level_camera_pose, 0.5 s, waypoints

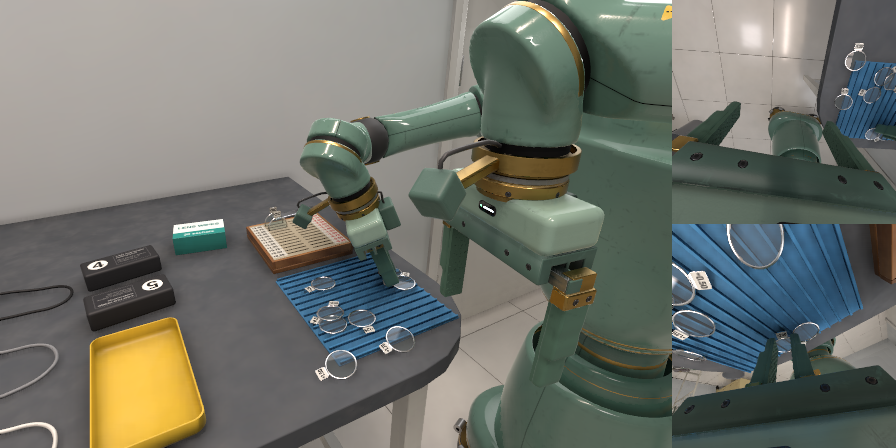R 78 330 537, 39 92 8, -4 -6 100, 18. L 132 222 284, 0 100 0, -33 0 94, 110. Camera 358, 0 42 91, 100 1 0
R520583384539592508496494600018 L533556321500600500467500594110

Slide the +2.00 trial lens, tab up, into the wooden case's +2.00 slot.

R520584384539592508495493600018
